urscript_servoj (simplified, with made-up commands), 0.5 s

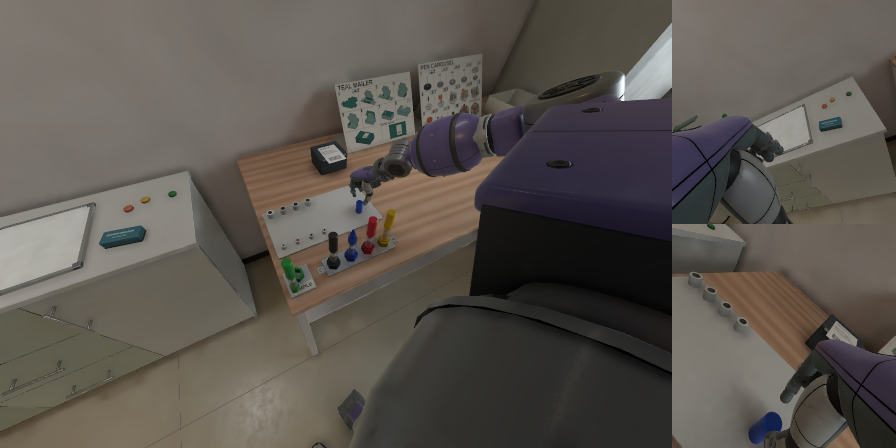R joints 86 84 -106 90 66 -19 30, 431 -494 66, 0 0 -100, 100 -8 0, 20, tips 15 23 124, 15 72 125, 6 44 74, -10 40 66. L joints 95 60 -38 117 73 -106 44, 446 265 445, 0 0 -100, -100 0 0, 96, tips 15 12 123, 21 -106 124, 4 -106 125, -13 -107 122. Torso joints 497. Base. Head -45 50. Camera 103 -54 578, 45 -45 -77, -71 -71 0
right: servoj([1.5055, 1.4634, -1.8455, 1.5642, 1.1511, -0.3257, 0.5201])
right: rq_move(201)
right: set_thumb([0.015, 0.023, 0.124])
right: set_index([0.015, 0.072, 0.125])
right: set_middle([0.006, 0.044, 0.074])
right: set_ring([-0.010, 0.040, 0.066])
left: servoj([1.6667, 1.0486, -0.6657, 2.0439, 1.2789, -1.8518, 0.7722])
left: rq_move(0)
left: set_thumb([0.015, 0.012, 0.123])
left: set_index([0.021, -0.106, 0.124])
left: set_middle([0.004, -0.106, 0.125])
left: set_ring([-0.013, -0.107, 0.122])
set_torso([0.497])
set_base([0.000, 0.000, 0.0000])
set_head([-0.7851, 0.8729])

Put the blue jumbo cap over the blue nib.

right: servoj([1.4665, 1.4351, -1.8561, 1.5271, 1.1076, -0.2778, 0.5692])
right: set_index([0.015, 0.071, 0.125])
left: servoj([1.6655, 1.0486, -0.6661, 2.0437, 1.2787, -1.8512, 0.7721])
set_base([0.000, 0.000, 0.0001])
